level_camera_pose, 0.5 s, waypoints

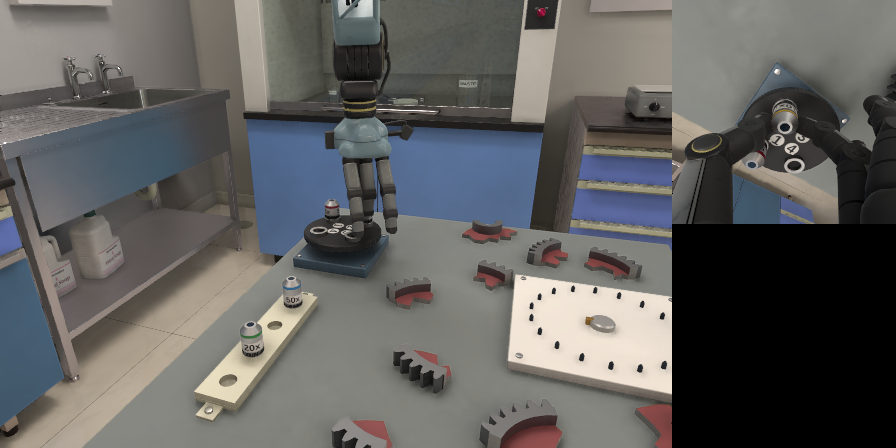R 40 332 865, 1 100 1, 20 1 -98, 20, tips 0 -22 176, 30 96 176, 0 21 176, -30 94 176. Camera 428, -1 39 92, 100 3 0
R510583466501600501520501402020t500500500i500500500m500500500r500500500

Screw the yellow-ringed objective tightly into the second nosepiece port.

R512582466502600501525501403021t500499500i500501500m500501500
